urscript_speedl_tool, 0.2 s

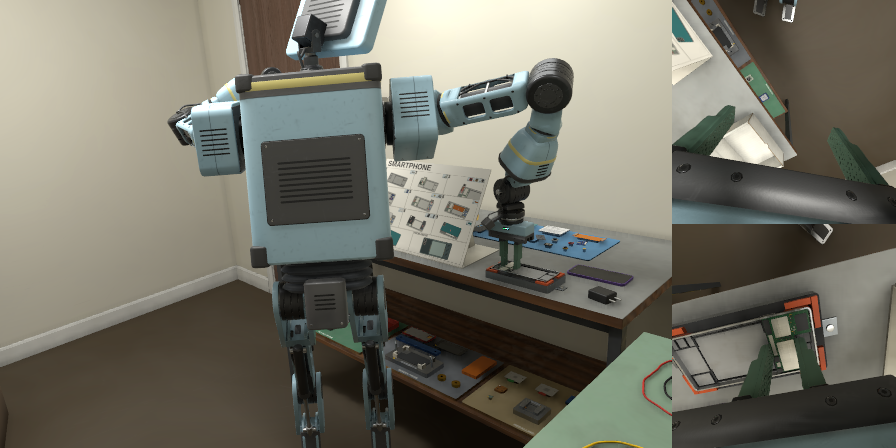R 433 577 1405, 0 100 1, -67 -1 75, 28. L -210 249 1816, 0 100 0, -100 0 4, 110. Base. Camera 613, -2 29 96, 100 9 0

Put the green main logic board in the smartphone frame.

speedl(in_tool([0.000, 0.000, 0.000, 0.04, 0.00, 0.00]), a=5) # right
rq_move(168) # right
speedl(in_tool([0.000, 0.000, 0.000, 0.00, 0.00, 0.00]), a=5) # left
rq_move(0) # left
set_base([0.000, 0.000, 0.00])
